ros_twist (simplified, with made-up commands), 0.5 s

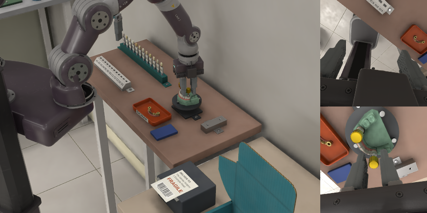R 418 -384 100, 0 0 -100, 70 -72 0, 25. L 409 -62 254, 0 0 -100, 0 -100 0, 94. Base. Camera -865 -1059 1061, 69 43 -58, 50 -86 -4

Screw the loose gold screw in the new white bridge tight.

right_twist: {linear: {x: 0.001, y: 0.000, z: 0.001}, angular: {x: 0.00, y: 0.01, z: 2.21}}
right_gripper: {position: 0.025}
left_twist: {linear: {x: 0.000, y: 0.000, z: 0.000}, angular: {x: 0.00, y: 0.00, z: 0.00}}
left_gripper: {position: 0.094}
cmd_vel: {linear: {x: 0.000, y: 0.000}, angular: {z: 0.000}}
